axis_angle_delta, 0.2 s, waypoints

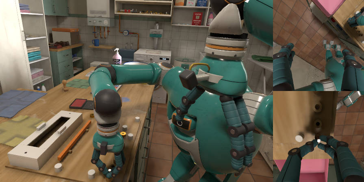R 489 78 48, 0 -1 -100, -81 59 0, 0, tips 0 -9 145, 12 11 147, -12 5 145. L 369 295 292, 0 0 -100, 0 -100 0, 126, tips 0 75 145, 12 -74 147, -12 -74 147. Base. Camera 626 487 485, -44 -82 -36, -89 46 5

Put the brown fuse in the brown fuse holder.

right position: 0.0 -0.1 2.5; gripper: 0.1; thumb: 0.0 0.4 -0.2; index: 0.0 -0.7 -0.3; middle: 0.0 0.0 0.0
base: 0.0 0.0 0.0
